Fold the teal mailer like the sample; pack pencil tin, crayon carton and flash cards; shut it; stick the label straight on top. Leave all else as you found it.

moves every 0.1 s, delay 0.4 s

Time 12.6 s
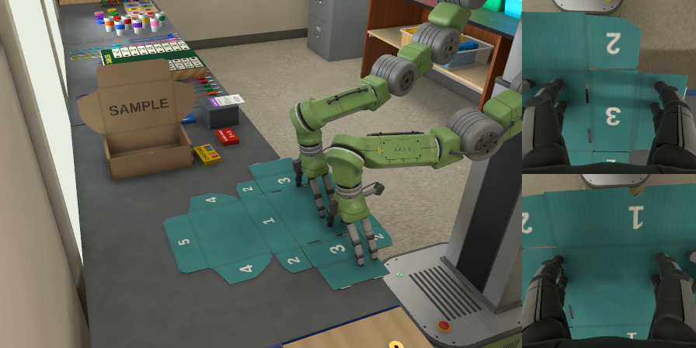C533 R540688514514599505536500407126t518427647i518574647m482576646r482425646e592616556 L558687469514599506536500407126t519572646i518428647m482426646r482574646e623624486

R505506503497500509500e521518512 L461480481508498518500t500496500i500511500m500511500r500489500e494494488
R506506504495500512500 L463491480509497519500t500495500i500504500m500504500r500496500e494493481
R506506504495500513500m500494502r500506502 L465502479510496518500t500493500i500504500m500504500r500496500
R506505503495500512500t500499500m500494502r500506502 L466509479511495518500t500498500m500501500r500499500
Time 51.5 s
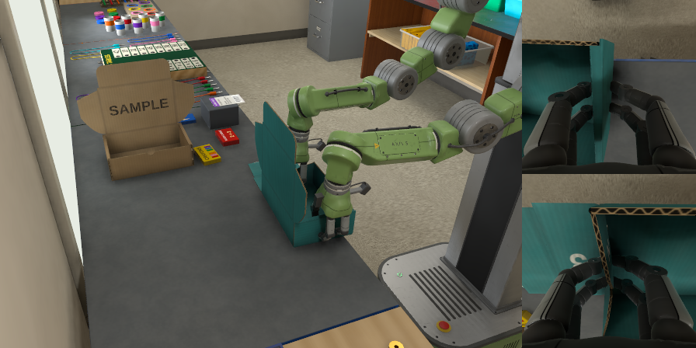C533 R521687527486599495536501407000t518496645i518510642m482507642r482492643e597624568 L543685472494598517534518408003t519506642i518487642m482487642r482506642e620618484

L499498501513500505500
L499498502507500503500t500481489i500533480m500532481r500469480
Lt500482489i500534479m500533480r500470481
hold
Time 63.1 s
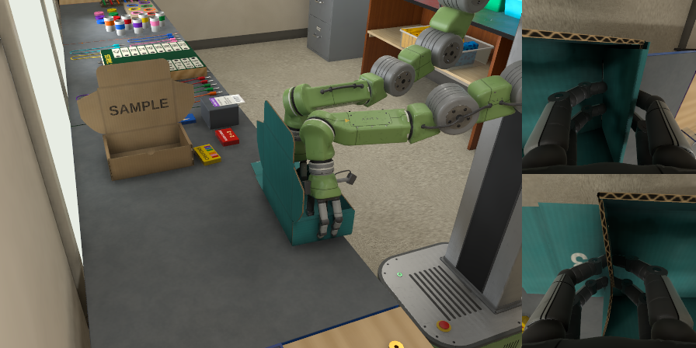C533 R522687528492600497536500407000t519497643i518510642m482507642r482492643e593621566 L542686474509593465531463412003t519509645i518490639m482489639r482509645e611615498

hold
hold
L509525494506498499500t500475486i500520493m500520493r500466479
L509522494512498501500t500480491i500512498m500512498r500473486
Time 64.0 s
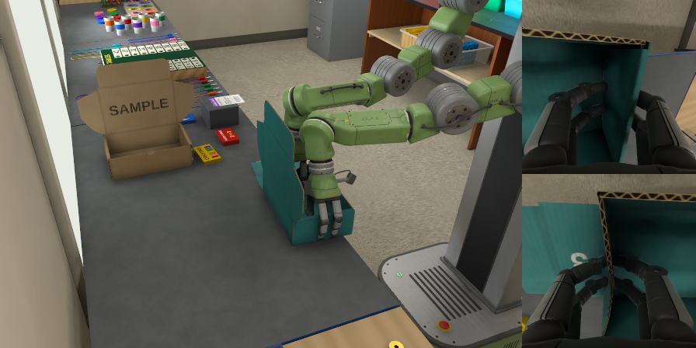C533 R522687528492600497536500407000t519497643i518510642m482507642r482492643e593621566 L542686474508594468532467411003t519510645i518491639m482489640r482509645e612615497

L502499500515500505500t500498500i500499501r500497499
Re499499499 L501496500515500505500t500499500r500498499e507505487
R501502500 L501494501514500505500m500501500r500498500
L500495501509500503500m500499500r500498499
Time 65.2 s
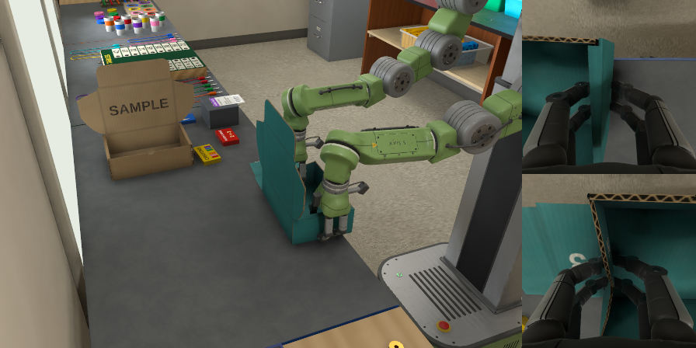C533 R521687528493600497536500407000t519497643i518510642m482507642r482492643e594621567 L542685473495599513533514407010t519509646i518483644m482482644r482508645e620619485

R502501500498500505500
R502501500498500505500
R502501500499500504500
hold
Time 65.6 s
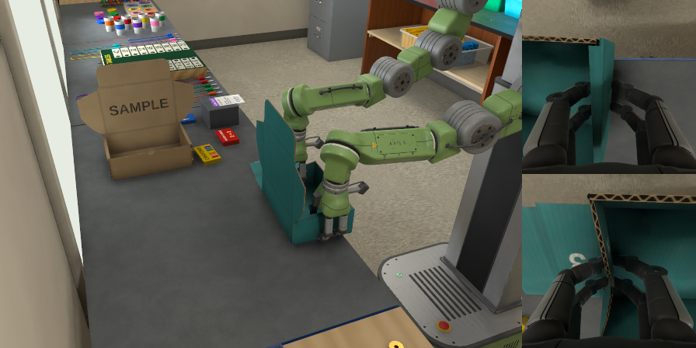C533 R521687527492600497536500407000t519497643i518510642m482507642r482492643e594622567 L542685473496599513533514407011t519509646i518483644m482482644r482509645e620619485

hold
R501501500499500500500
hold
R501500500
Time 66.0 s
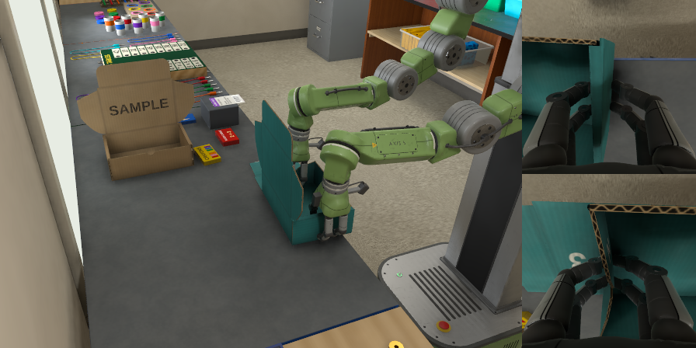C533 R521687528486599495536500407000t519497643i518510642m482507642r482492643e598624569 L542685473496599513533514407011t519509646i518483644m482482644r482508645e620619485

hold
hold
R502500499 L501499501501500501500t500494498i500507498m500507498r500493498
Lt500485493i500521491m500521492r500480490
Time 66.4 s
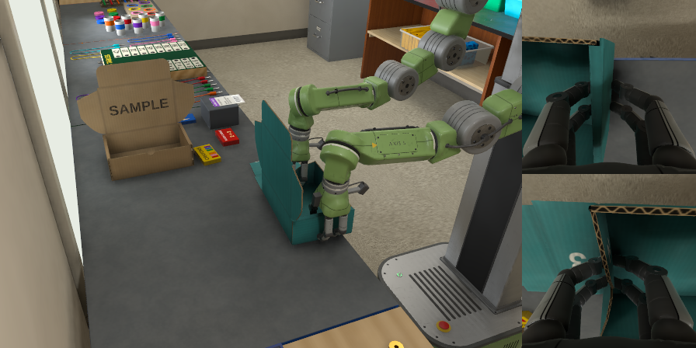C533 R521687528486599494536500407000t519497643i518510642m482507642r482492643e598625569 L542685473496599513533514407010t519509646i518483644m482482644r482508645e620619485

L501499501501500501500t500475485i500534480m500534481r500466478
L500500501502500501500t500472482i500536476m500536477r500463472
hold
L500499501502499501500r500464473
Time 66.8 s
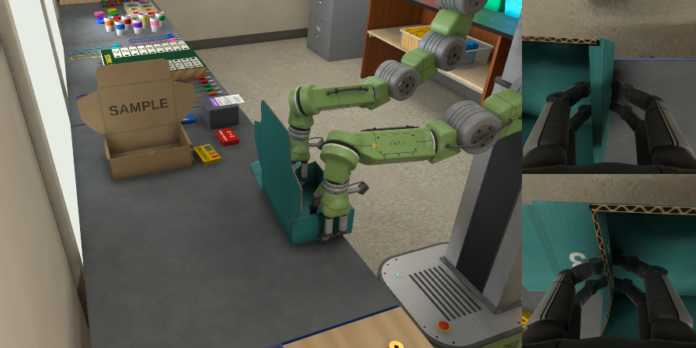C533 R522687528486599495536500407000t519497643i518510642m482507642r482492643e598625569 L542685473495599514533514407010t519509646i518483644m482483644r482508645e620619485

L501499501505499502500r500464474
L501499501508500503500
L501499500509500503500
L500498500509500503500
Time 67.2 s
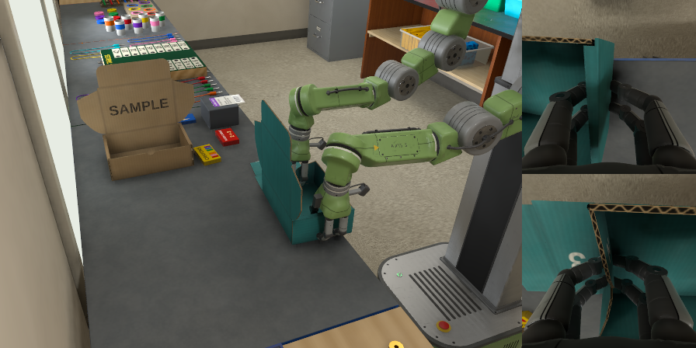C533 R522687528486599495536500407000t520497643i518510642m482507642r482492643e598625569 L542686473494599515533516407003t519506645i518487643m482486643r482505644e620619485

L500498500
L500498501504500502500
L501498501502499501500t500475484i500536475m500537475r500465475
hold
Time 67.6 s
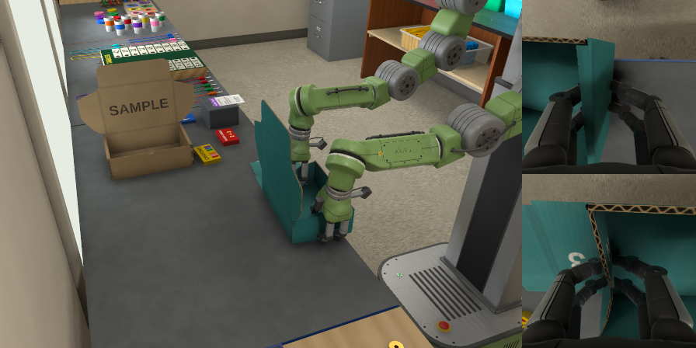C533 R522687528486599495536500407000t520497643i518510642m482507642r482492643e598625569 L543686473492597524532525409003t519506644i518487643m482486643r482505644e621619482

hold
L500501502497500499500
L500503503492500497500
L501503503489500496500
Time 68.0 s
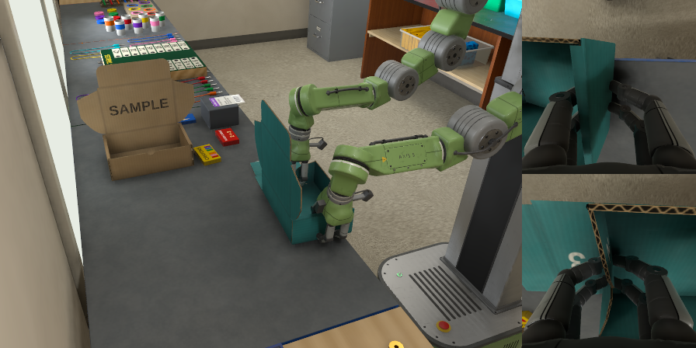C533 R522687528486599495536500407000t520497643i518510642m482507642r482492643e598625569 L543686473490595528532530410003t519506644i518486644m482485644r482505644e622619481

L501504503488500496500
L502506502488499496500
L502508502489499496500
L502511502488500495500i500534477m500535477
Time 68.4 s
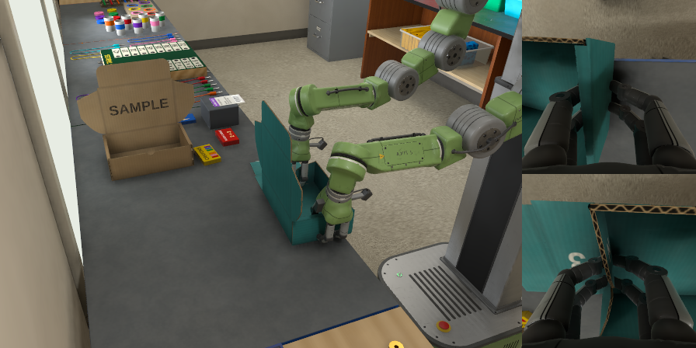C533 R522687528486599495536500407000t520497643i518510642m482507642r482492643e598625569 L543687473492597522532524408003t519506644i518487644m482486644r482505644e621619483

L503513501488500495500
L504515501488499495500t500473482i500532481m500532481r500463472
L504517501488499494500
R499500498 L505519500488499494500
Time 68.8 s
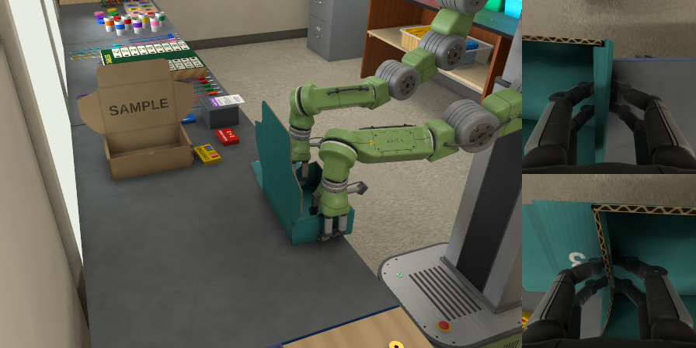C533 R522687528486599494536500407000t520497643i518510642m482507642r482492643e598625569 L542687473497600505533506406002t519506644i518488642m482487642r482505644e619619487

L505521500489500495500
L505521499492500496500i500530483m500531483
L506521498
hold
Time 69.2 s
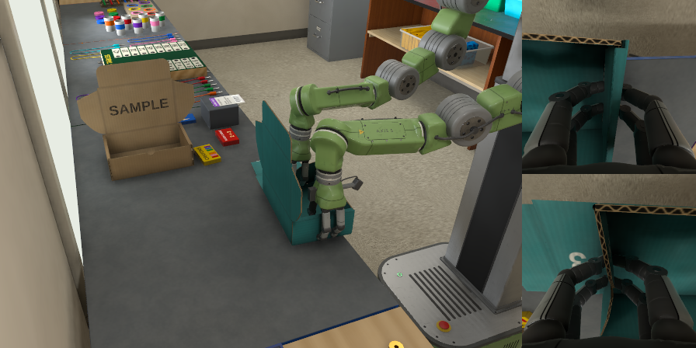C533 R522687528486599494536500407000t520497643i518510642m482507642r482492643e598625569 L542687473503599488533488407002t519507645i518489641m482488641r482506644e616617492

hold
L506522498498499497500
L506524498496498496500
L507525498495498496500
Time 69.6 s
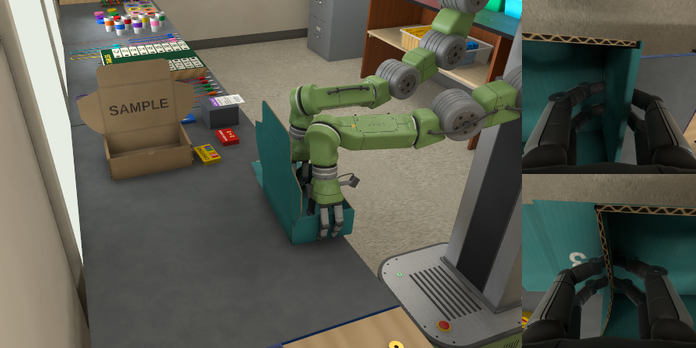C533 R522687528486599494536500407000t520497643i518510642m482507642r482492643e598625569 L542687474506597477532477408002t519508645i518489640m482488640r482507645e614617494

L507526498495499496500
L508528498494499496500
L508529498495499496500
L508528497497499496500t500470481i500528486m500529486r500460471
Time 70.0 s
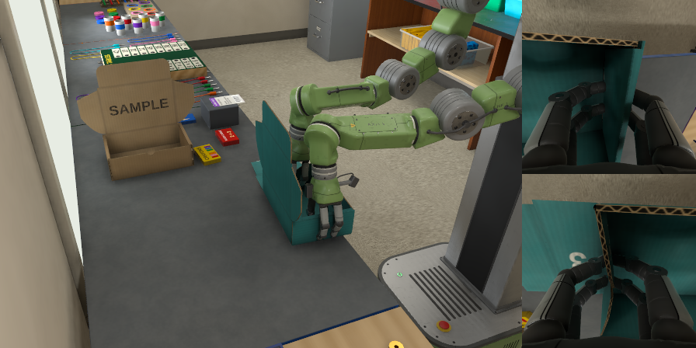C533 R522687528485599494536500407000t519497643i518510642m482507643r482492643e598625569 L542687474506597475532475409002t519508645i518490640m482489640r482507645e613616495

hold
hold
R499502497
R499504497
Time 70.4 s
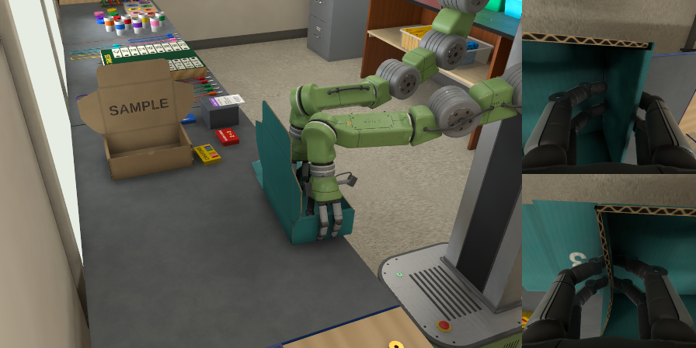C533 R522687528485599494536500407000t519497643i518510642m482507643r482492643e598625569 L542687474508595469531468411003t519509645i518491639m482490639r482509645e612616497

R499506497
R498507498
R498509498
R499510498
hold
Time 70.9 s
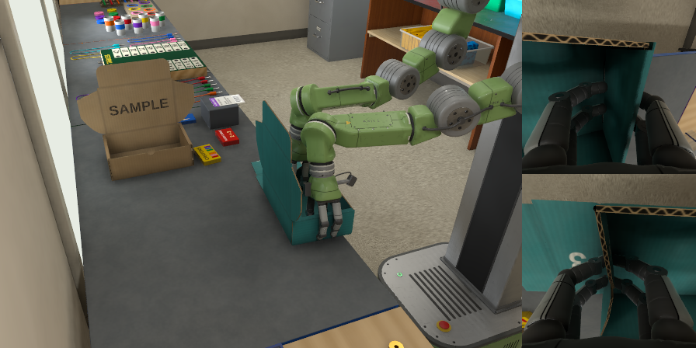C533 R522687528485599494536500407000t519497643i518510642m482507642r482492643e598625569 L542687474508594468531467411003t519509645i518491639m482490639r482509645e612615497

hold
hold
L508523496504499498500
L507518496509500500500
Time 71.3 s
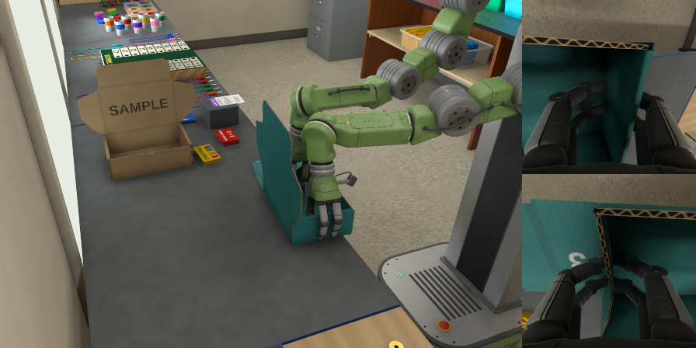C533 R522687528485599494536500407000t519497643i518510642m482506642r482492643e598625569 L542687474508594468531467411003t519509645i518490639m482490640r482509645e612615497

R499508498 L506513496512500500500
R499507498 L505509497512500501500
L504504498511501501500i500530483m500530483
R499506499 L502500499511501502500
L502500500
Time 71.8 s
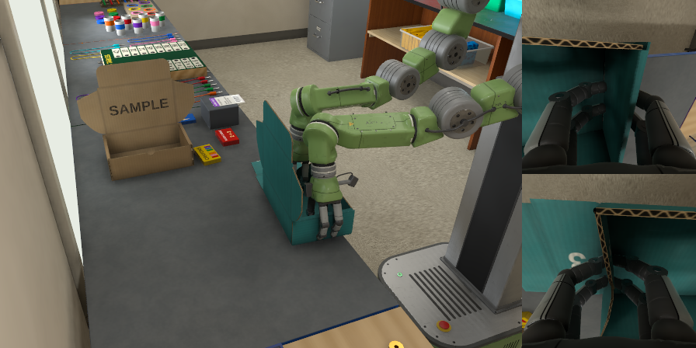C533 R522687528485599494536500407000t520497643i518510642m482506642r482492642e598625569 L542687474506596474531474409003t519509645i518490640m482489640r482508645e614617495

Lt500473482i500533480m500532481
L501500501
hold
L501500501501501500500t500479488i500526486m500525487r500470480
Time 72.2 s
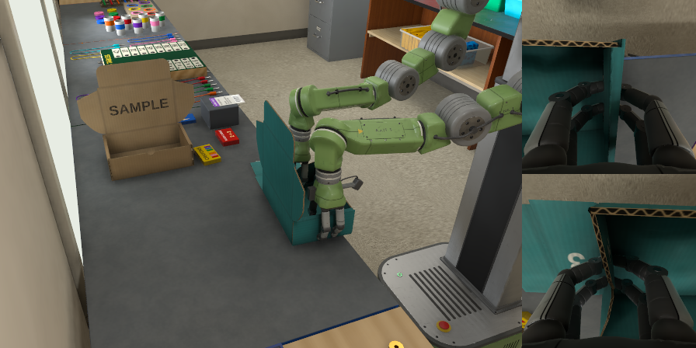C533 R522687528486599494536500407000t520497643i518510642m482507642r482492642e598625569 L542687473502600491531491405002t519506644i518488642m482488642r482506645e617618491

Lt500493497i500510497m500509497r500489495
Lt500501500i500500501m500500501r500500501
Lt500501500i500499500m500499500r500501500
Lt500501499i500498499m500498499r500501499
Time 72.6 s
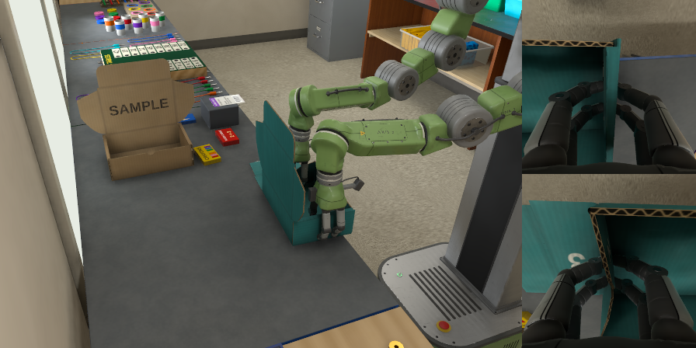C533 R521687528486599494536500407000t520497643i518511642m482507642r482492642e598625569 L543687473502600493531492405002t519506644i518488642m482488642r482506645e617618491

Lt500501499i500498499m500498499r500501499
Lt500507500i500493501m500493501r500506500
Lt500518501i500483503m500483503r500518501
Lt500521502i500476504m500475504r500522501
